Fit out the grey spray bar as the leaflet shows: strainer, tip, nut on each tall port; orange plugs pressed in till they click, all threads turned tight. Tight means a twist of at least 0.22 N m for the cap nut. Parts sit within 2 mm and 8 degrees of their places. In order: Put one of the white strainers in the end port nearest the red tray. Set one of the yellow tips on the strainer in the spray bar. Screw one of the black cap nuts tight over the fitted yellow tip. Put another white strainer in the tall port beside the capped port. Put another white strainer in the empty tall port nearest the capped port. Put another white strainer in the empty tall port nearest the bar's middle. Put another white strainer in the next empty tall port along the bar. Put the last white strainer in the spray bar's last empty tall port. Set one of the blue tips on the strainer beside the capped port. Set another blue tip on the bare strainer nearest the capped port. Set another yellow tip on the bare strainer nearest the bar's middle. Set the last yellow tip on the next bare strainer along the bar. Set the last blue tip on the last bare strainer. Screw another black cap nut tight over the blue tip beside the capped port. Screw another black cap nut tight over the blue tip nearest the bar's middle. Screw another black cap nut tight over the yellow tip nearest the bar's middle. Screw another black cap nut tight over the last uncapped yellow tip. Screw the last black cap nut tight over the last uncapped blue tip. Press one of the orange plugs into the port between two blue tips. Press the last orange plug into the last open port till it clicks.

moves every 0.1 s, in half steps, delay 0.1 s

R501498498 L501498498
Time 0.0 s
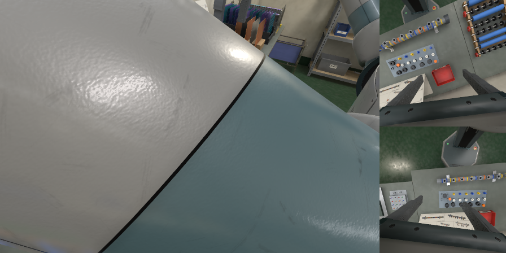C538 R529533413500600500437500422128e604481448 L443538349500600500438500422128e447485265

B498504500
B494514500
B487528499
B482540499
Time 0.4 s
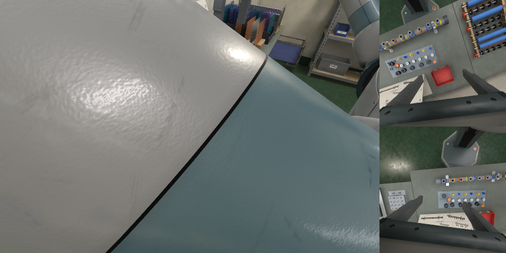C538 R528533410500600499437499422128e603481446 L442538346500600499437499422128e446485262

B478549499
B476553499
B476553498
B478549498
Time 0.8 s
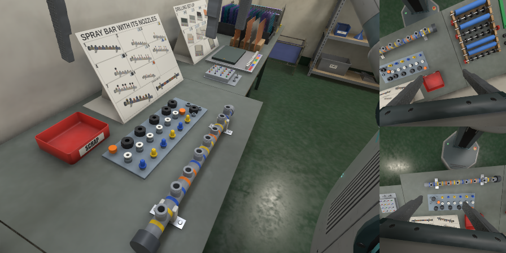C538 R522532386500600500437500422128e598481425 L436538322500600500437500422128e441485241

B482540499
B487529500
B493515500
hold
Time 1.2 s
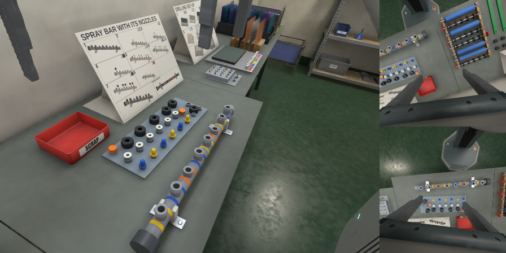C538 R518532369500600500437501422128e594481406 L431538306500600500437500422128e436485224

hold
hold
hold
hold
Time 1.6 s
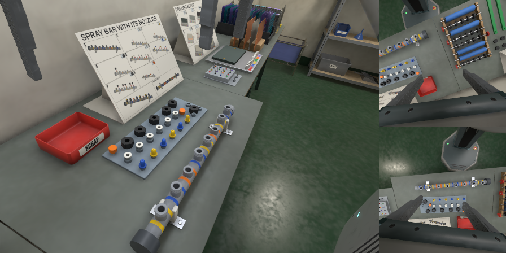C538 R518533371500600500437500422128e594481405 L432538307500600500437500422128e435485223

hold
hold
hold
R492508497500500500460
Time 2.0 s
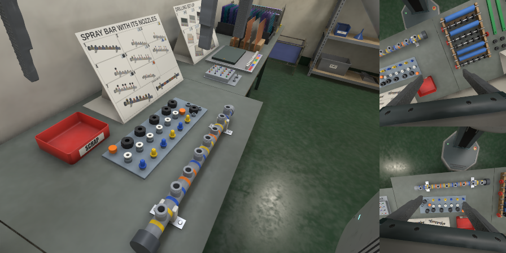C538 R518533370500600500437500422128e594481405 L432538306500600500437500422128e435485222

R484520491500500500460
R469536484500500500460
R456550482500500500460
R441566478500500500460
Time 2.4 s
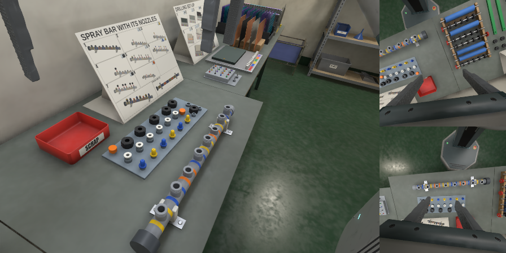C538 R515536368500600500437500423064e591482405 L432538306500600500437500422128e435485223

R429578474500500500484e424524495
R420590469e413528492
R413598466e404534487
R409604464500500503500e398542485
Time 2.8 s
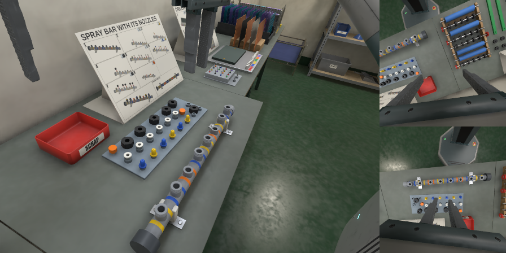C538 R503550364501600500437501423034e579485404 L432538306500600500437500422128e435485223

R407606464e398548482
R407606464e396554478
R407608464e397558474
R408610465e399562471
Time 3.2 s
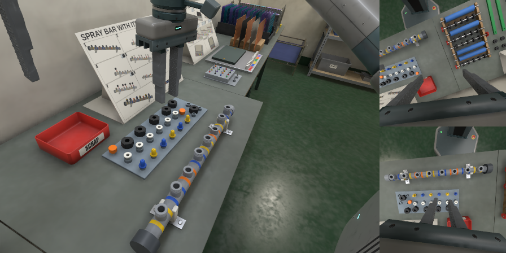C538 R487567359501600500437500423034e563492401 L432538306500600500437500422128e435485223

R411610465
R420608469
R431602472
R446590479
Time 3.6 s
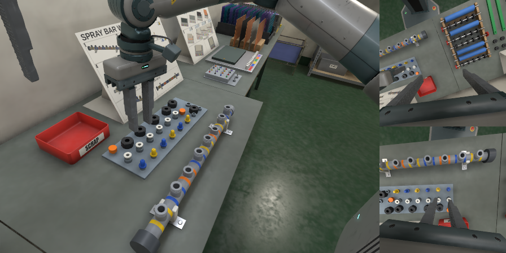C538 R473585353501600500437500423034e546502396 L432538306500600500437500422128e435485223

R459578484
R474560491
R488546496
R497526498
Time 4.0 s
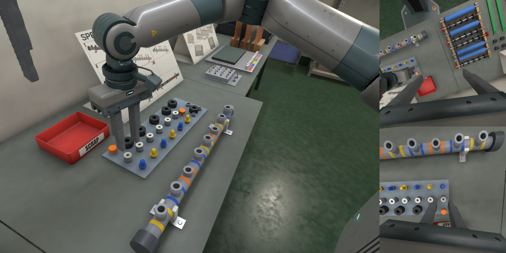C538 R466598351501600500437500423034e538511393 L432538306500600500437500422128e435485223

R500512500
hold
hold
hold
hold
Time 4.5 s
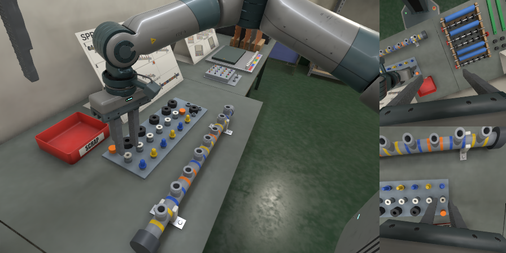C538 R466601351500600500437500423034e537514393 L432538306500600500437500422128e435485222

hold
R503496500
R504496498
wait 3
R502508501
R499518502e492510497
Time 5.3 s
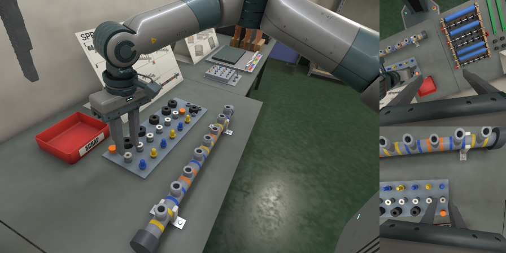C538 R466601350500600500437500423034e537513393 L432538306500600500437500422128e435485222

R499526502
R499526502
R502526501
R502522501
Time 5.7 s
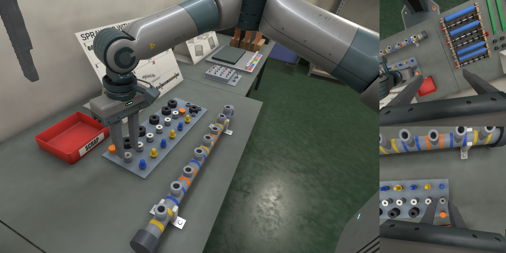C538 R465604351500600500437500423034e536515392 L432538306500600500437500422128e435485222

R502516501
R502510501
hold
hold
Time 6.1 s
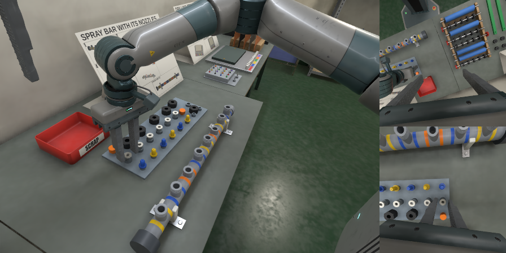C538 R465608351500600500437500423034e536517393 L432538306500600500437500422128e435485222

hold
R503498500500500500466
hold
hold
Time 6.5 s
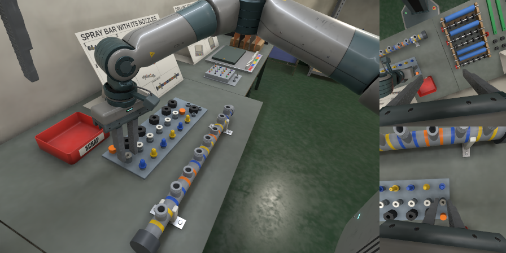C538 R465608351500600500437500423019e536517393 L432538306500600500437500422128e435485222

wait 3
R503486500
R503470500
R504448498
R506432495
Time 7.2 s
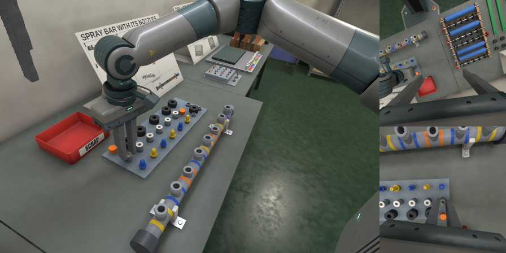C538 R465606351500600500437500423020e536516393 L432538306500600500437500422128e435485222

R515418477
R528410456e508444489
R543410430e508434483
R554414413
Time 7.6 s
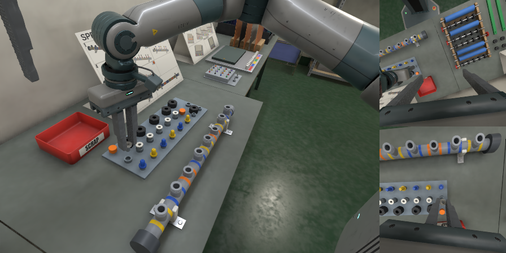C538 R467594348500600500437500423020e538509392 L432538306500600500437500422128e435485222

R564422400
R568432394
R571444388e492446464
R573456385
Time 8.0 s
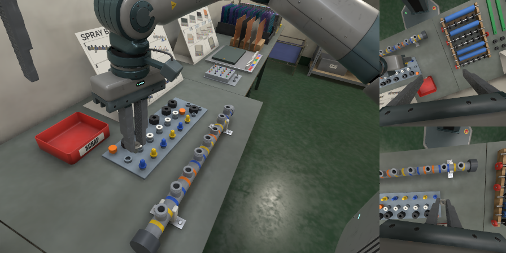C538 R476581333499600500437500423020e539498388 L432538306500600500437500422128e435485222

R571476388
R566496397
R553518414
R543534434
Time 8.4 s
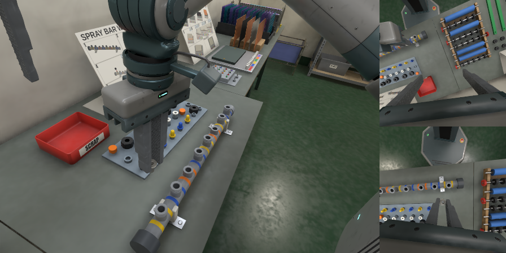C538 R487576314500600501437500423020e536490381 L432538306500600500437500422128e435485223

R530538457e476510479
R519536475
hold
R506510495
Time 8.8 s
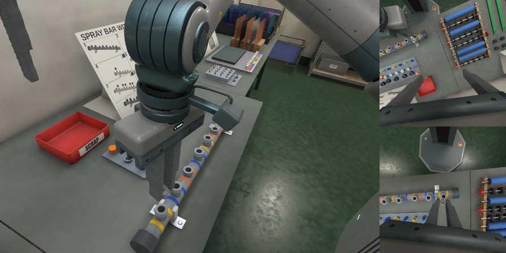C538 R492582306500600500437500423020e532491377 L431538306500600500437500422128e435485223

hold
R503500500
hold
hold
R499512502
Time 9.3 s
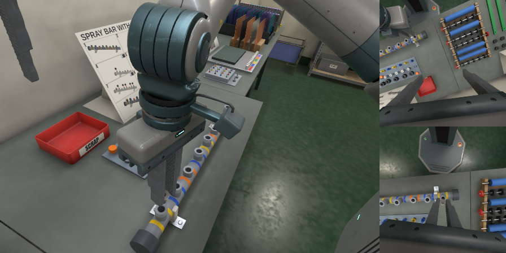C538 R493583305500600500437500423020e531491376 L432538306500600500437500422128e435485223

R496524502
R497532500
R500530500
R501524498
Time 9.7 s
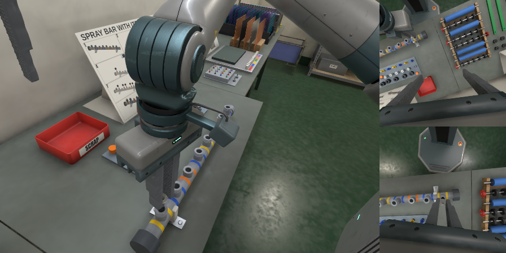C538 R492587305500600500437500423020e530494376 L431538306500600500437500422128e435485223

R503520500
R502518501
R502520501
R502520501
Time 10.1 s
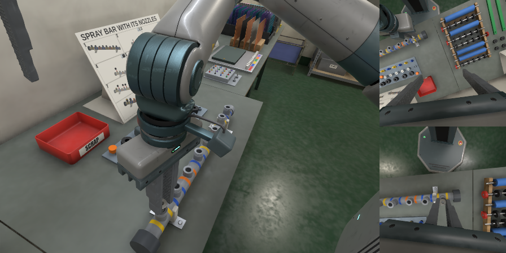C538 R492591305500600500437500423020e528496376 L432538306500600500437500422128e435485223

R503520500
R503514500
R503510500
hold
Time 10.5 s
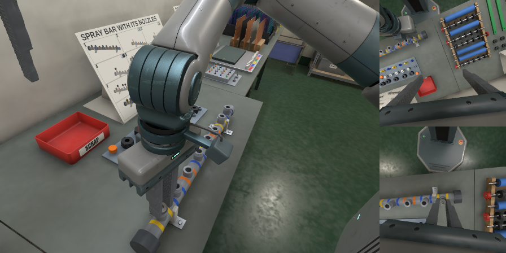C538 R492594305500600500437500423020e528498377 L432538306500600500437500422128e435485223

hold
hold
R503500500500500500511
hold
hold
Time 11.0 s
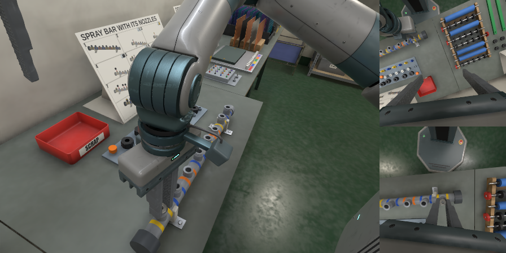C538 R492595305500600500437500423030e527499377 L432538306500600500437500422128e435485223

hold
R502496501
R502486501
R502472501
R501454508e518472506
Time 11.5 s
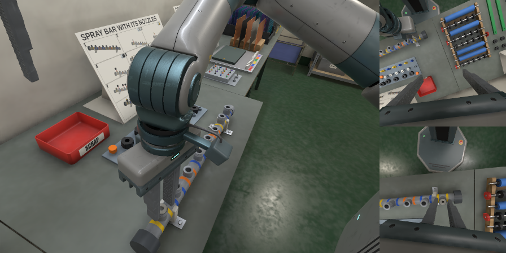C538 R492594305500600500437500423031e527499377 L432538306500600500437500422128e435485223

R500442520
R494434544
R489434567500500500496
R484446593
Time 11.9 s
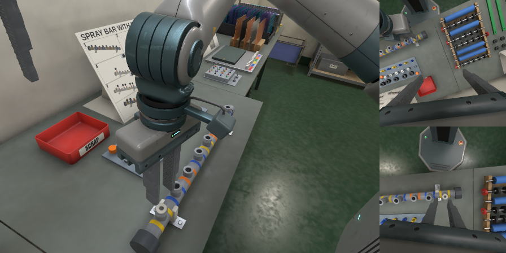C538 R491585309500600500437500423031e531494378 L432538306500600500437500422128e435485223

R481460614
R478484624e561516565
R479506627
R480530625502500501500
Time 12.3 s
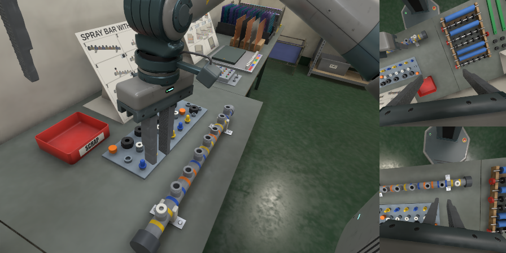C538 R488579327500600499437500423027e542494388 L432538306500600500437500422128e435485223

R479546620
R482560609
R485566592
R488566572e512546524
